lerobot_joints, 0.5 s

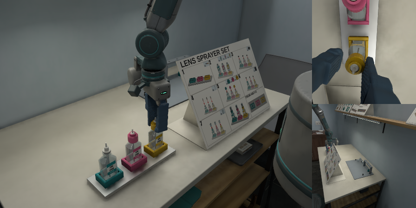R joints -29 47 111 -1 22 138, 470 246 110, 0 -1 -100, 95 -31 0, 35. Torso joints 321. Base. Camera 2 714 532, 61 -63 -48, -72 -70 -1
{"j1.pos": -29.4, "j2.pos": 47.3, "j3.pos": 111.0, "j4.pos": -1.2, "j5.pos": 21.5, "j6.pos": 138.4, "grip.pos": 39, "t1.pos": 321.5, "forward.pos": 0.0, "left.pos": 0.0, "turn_left.pos": 0.0}

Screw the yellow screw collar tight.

{"j1.pos": -29.3, "j2.pos": 46.0, "j3.pos": 111.1, "j4.pos": -1.0, "j5.pos": 22.9, "j6.pos": 138.3, "grip.pos": 43, "t1.pos": 321.5, "forward.pos": 0.2, "left.pos": 0.0, "turn_left.pos": 0.0}
